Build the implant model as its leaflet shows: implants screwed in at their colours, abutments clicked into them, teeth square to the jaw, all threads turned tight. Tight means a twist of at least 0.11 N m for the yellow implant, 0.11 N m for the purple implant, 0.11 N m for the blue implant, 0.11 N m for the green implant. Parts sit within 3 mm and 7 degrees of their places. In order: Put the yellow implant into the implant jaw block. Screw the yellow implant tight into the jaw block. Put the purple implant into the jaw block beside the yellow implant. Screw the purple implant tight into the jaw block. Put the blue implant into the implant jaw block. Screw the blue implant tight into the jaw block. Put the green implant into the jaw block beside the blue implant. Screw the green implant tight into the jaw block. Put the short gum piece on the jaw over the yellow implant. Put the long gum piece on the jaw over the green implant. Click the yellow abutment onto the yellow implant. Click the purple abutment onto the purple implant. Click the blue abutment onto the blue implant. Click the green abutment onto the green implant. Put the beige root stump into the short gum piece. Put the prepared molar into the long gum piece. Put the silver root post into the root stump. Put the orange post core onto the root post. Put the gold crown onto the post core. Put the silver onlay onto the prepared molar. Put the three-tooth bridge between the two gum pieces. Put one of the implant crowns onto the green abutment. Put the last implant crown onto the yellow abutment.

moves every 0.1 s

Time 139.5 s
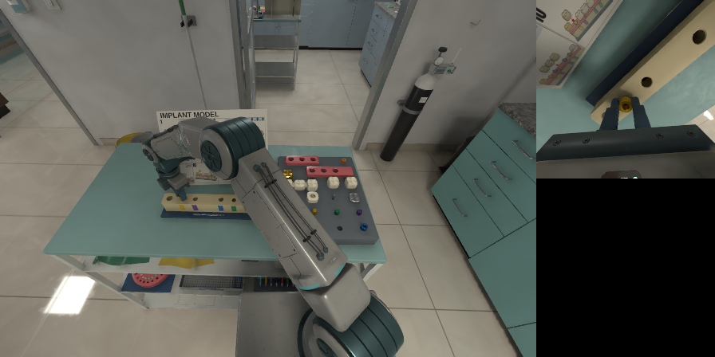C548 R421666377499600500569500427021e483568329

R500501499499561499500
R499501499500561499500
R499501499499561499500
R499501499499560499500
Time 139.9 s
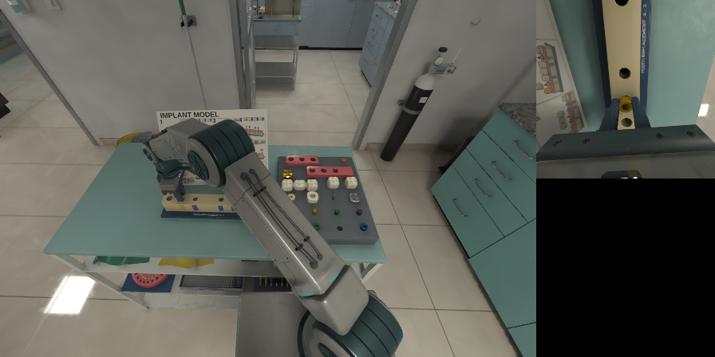C548 R421666377499600500492500400021e479567324

R499501499499560499500
R499501499499560499500
R499501499500560499500
R499501499500560499500
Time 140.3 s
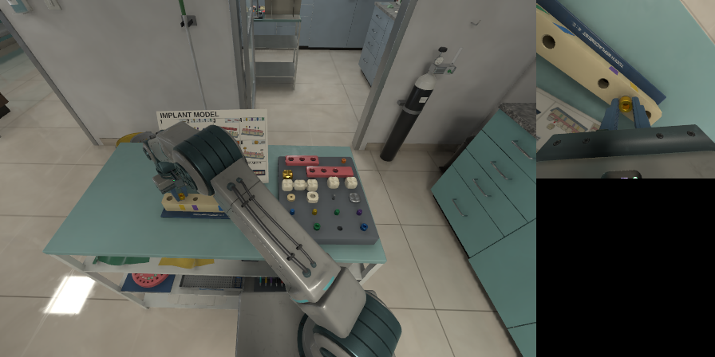C548 R421666376500600500421500439021e474567320

R499501499500561499500e486503485
R499501499500561500500
R500501499500560500500
R500501499500560499500
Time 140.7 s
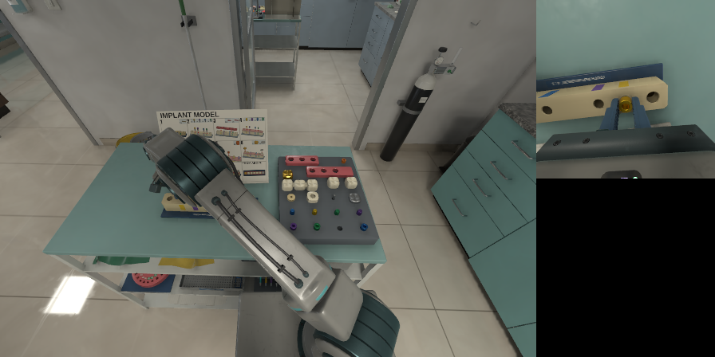C548 R420666376499600500401499517021e470568314

R500501499500560499500
R500501499500561499500
R500501499500561499500
R500501499500560499500
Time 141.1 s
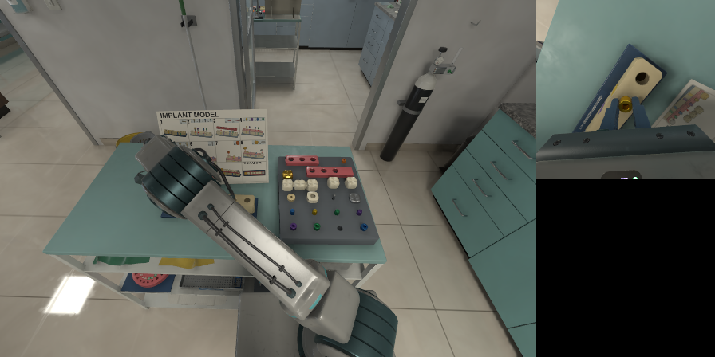C548 R420667376500600501447499585021e465570310

R500501499500560499500e487510488
R500501499500560499500
R500501499500561499500
R500501499499559500500
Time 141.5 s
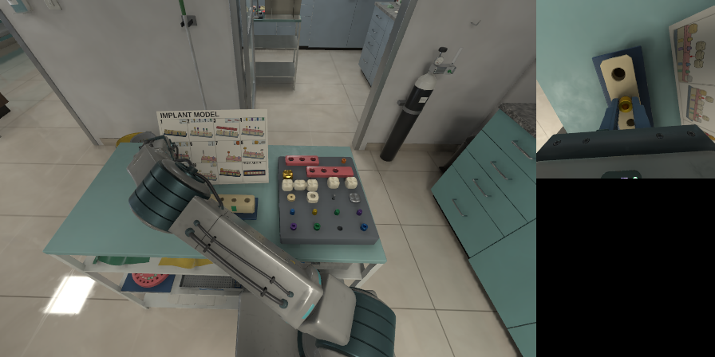C548 R421667376500600501527499596021e461574305

R500501499500550500500
R500501499500538499500
R500501499499521499500
R500501499499508500512
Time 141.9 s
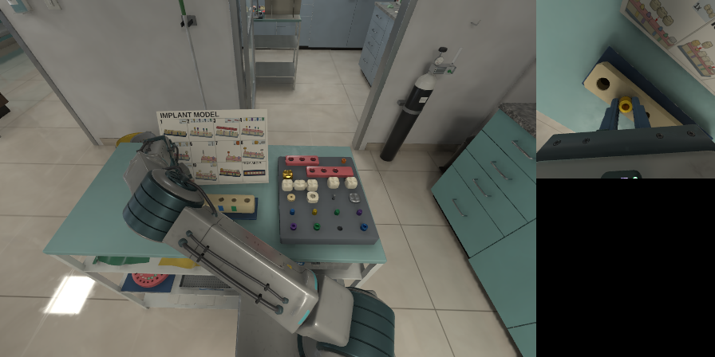C548 R420667376501600500573499568021e458576303

R500501499500501500500
hold
hold
hold
hold
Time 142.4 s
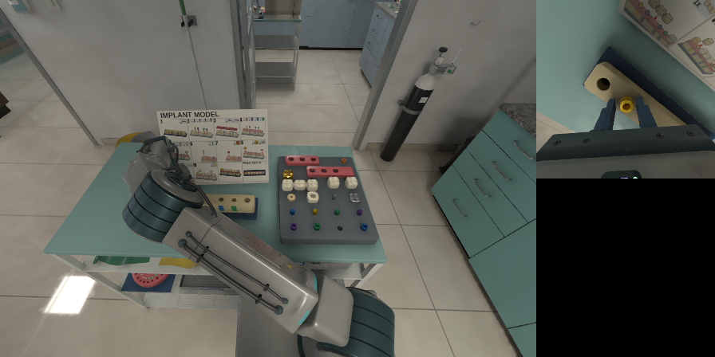C548 R420667376501600500574499568033e458576303

hold
R500500500500487500500
R500500500500473500500
R500499501500457501500e505495505
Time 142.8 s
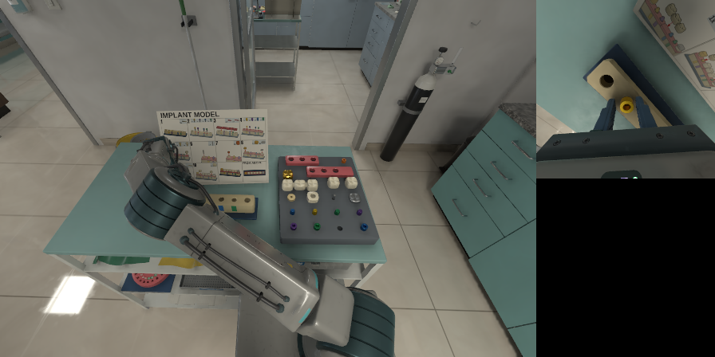C548 R420667376501600501556499583033e459575304

R501499501500447501500
R501499500500441500500
R500499500500440500500
R500499500499440501500
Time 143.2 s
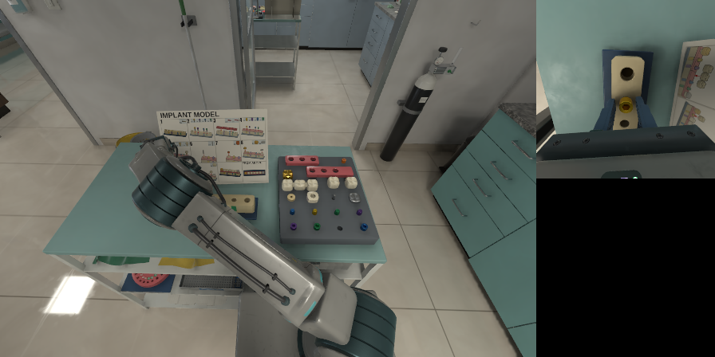C548 R420667376500600501479499598033e462572307

R500499500499440501500
R501500500500440501500
R500500500500439501500
R500500500500439500500
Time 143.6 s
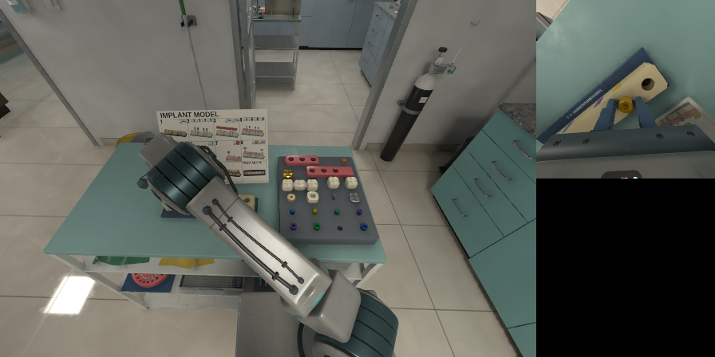C548 R420667376499600500413499550033e467569312

R500500500500440500500
R500499500500440501500
R501499500499440501500e510497511
R501499500500440501500
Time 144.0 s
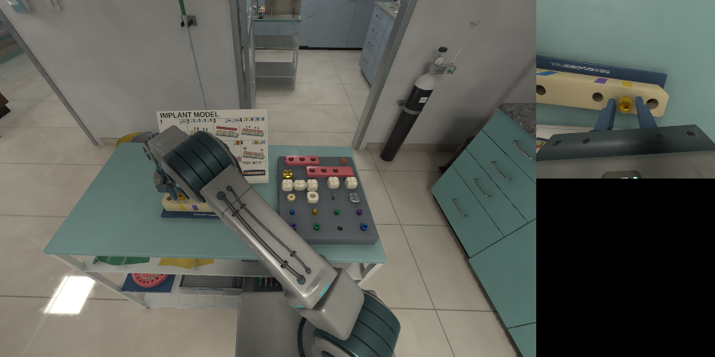C548 R421667377499600500405499470033e472568317

R500500500500440500500
R500500500500439500500
R501500500500439500500
R501500500500440501500
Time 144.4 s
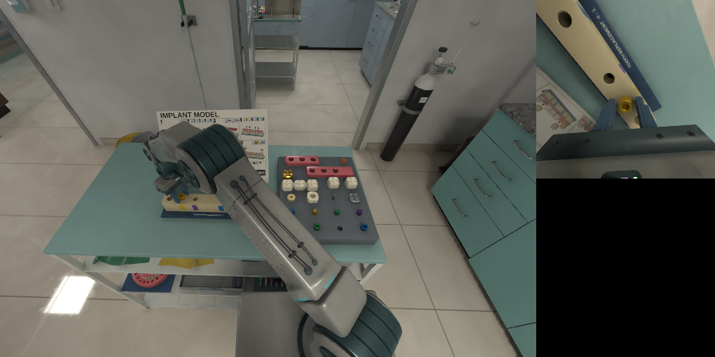C548 R421667376500600500459500409033e476567322

R500499500500440501500
R501500500499440501500
R500500500499440501500
R501500500500440501500
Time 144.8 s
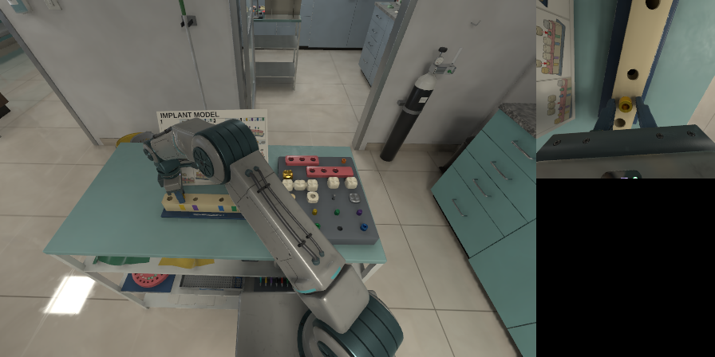C548 R421667377500600499539499408033e481568327

R500499500500439501500
R501499500500439500500
R500500501500440500500e509504509
R500500500500440501500
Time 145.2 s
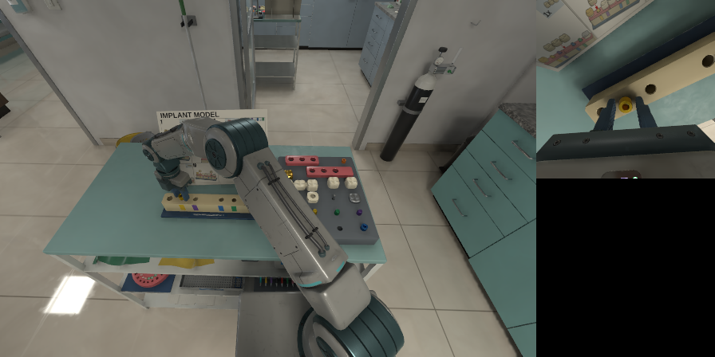C548 R421667377501600500594499467033e485569332

R500500499500440501500
R501500500500440501500
R501500501500441501500
R500499500500450501500
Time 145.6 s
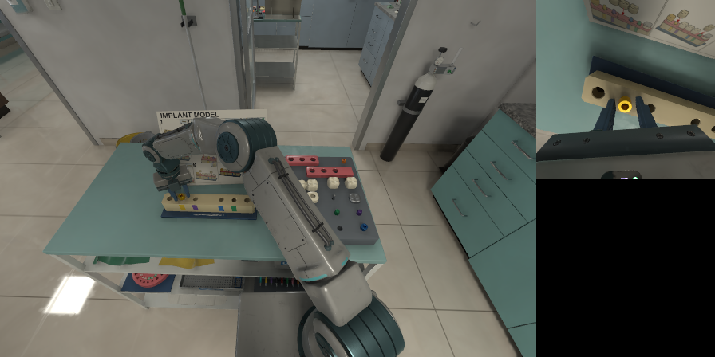C548 R421667377501600500593499538033e489571336

R500499500500462500500
R500500500500479500500
hold
hold
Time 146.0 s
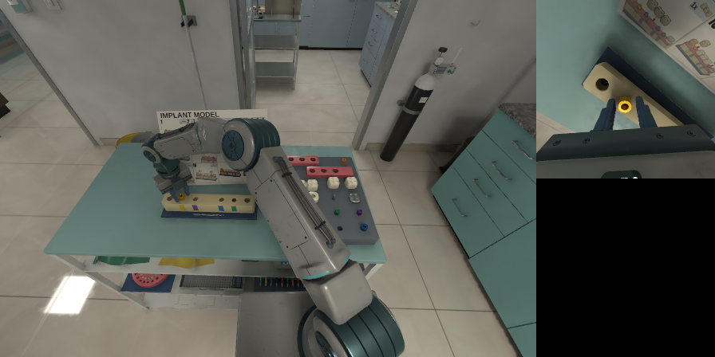C548 R421667377501600500573499568033e491572338

R501499500500500500467
hold
hold
hold
R501500500500502500500
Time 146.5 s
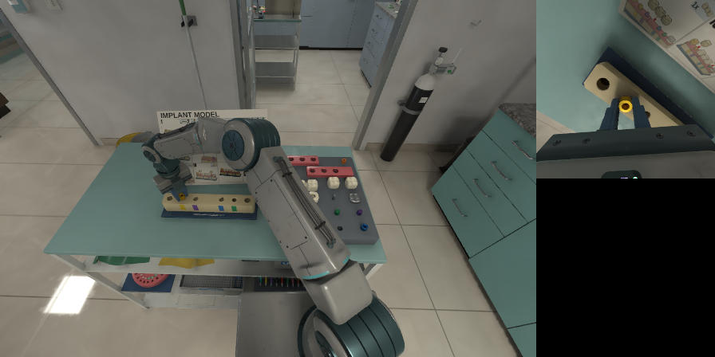C548 R421667377500600500573499568021e491572338

R501500500500513500500
R501500500500526500500
R501500500500542499500
R501500500500553499500
